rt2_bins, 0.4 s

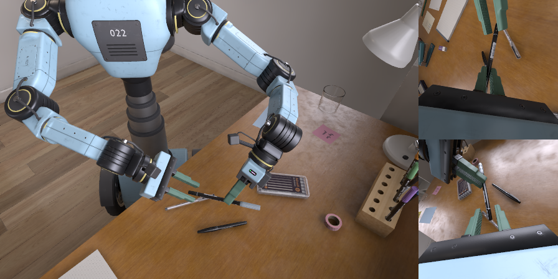R 510 205 79, 14 83 -54, 90 -33 -28, 30. L 537 301 83, 32 -57 -76, -77 32 -56, 9. Camera 902 221 653, -71 5 -70, 6 100 1

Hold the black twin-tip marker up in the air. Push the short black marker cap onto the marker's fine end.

0 126 122 130 128 128 128 186 128 129 128 128 128 128 255
